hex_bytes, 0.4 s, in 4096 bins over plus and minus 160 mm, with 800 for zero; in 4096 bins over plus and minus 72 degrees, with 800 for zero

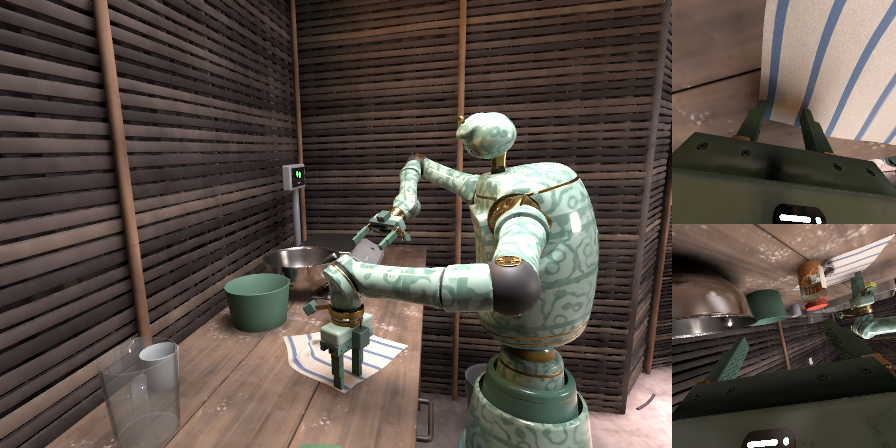R 92 282 1178, -68 46 -57, 64 0 -77, 106. L 9 449 721, -1 100 1, 66 0 75, 48. Camera 463, -1 18 98, 100 4 0

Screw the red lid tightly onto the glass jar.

8008008008008008000968037F97DF8017FF801B37
